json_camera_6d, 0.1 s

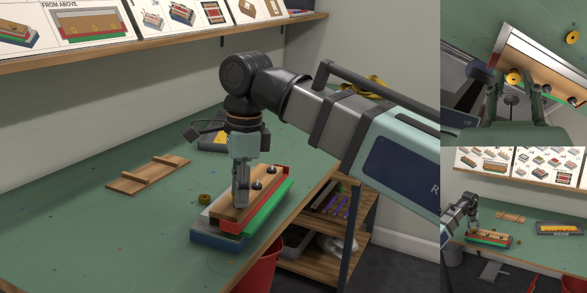R 37 89 815, -3 93 36, -8 -36 93, 37. Base. Camera 469, 3 -93 -36
{"arm": {"position": [0.037, 0.089, 0.815], "rotation": [-0.996, 0.001, -0.088, -0.083, -0.359, 0.930], "gripper": 0.037}, "base": [0.000, 0.000, 0.000]}

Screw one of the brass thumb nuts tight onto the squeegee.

{"arm": {"position": [0.037, 0.088, 0.815], "rotation": [-0.741, 0.221, -0.635, -0.671, -0.284, 0.685], "gripper": 0.037}, "base": [0.000, 0.000, 0.000]}
